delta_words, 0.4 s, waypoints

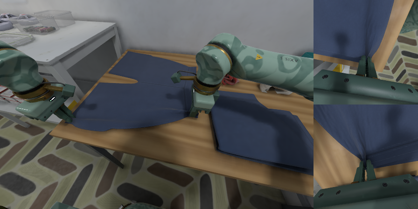R 136 320 230, 0 100 0, 19 0 98, 7. L -315 320 206, 0 100 1, -20 1 -98, 4. Base. Head 12 50. Camera 1116, 0 77 64, 100 0 0

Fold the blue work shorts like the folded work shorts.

R right 1 up 6 tipaway 0 open 1 L up 15 near 1 tipaway 0 close 4 B500500500 E499500
